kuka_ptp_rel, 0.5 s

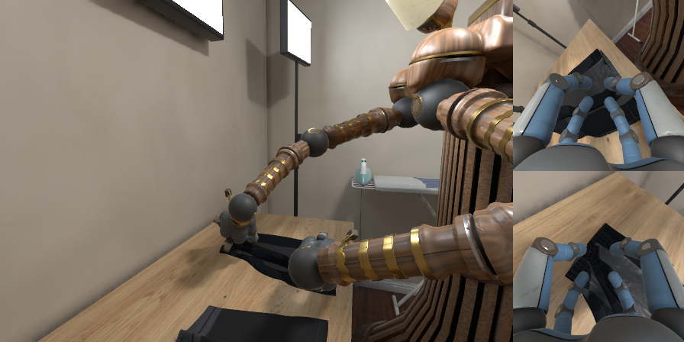R joints -33 78 -113 41 61 -105 -103, 693 187 75, 42 -69 -58, -89 -18 -42, 62, tips 0 -42 179, 41 0 179, 0 41 179, -41 0 179. L joints 105 78 -127 116 137 -61 -18, 355 311 82, -1 -92 -40, -100 1 0, 36, tips 0 28 179, 28 0 179, 0 -28 179, -30 0 180. Torso joints 295. Camera 282 1061 465, 34 -93 -16, -94 -34 -2

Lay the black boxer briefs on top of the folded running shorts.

R: PTP_REL {A1 10.98, A2 4.93, A3 7.88, A4 16.04, A5 4.73, A6 1.59, A7 2.59}
R: GRIP(65.2)
L: PTP_REL {A1 -5.04, A2 15.24, A3 2.71, A4 13.51, A5 -10.34, A6 13.66, A7 16.62}
L: GRIP(35.5)
L: SET_ring({ring_x 1.0, ring_y 0.1, ring_z 0.4})
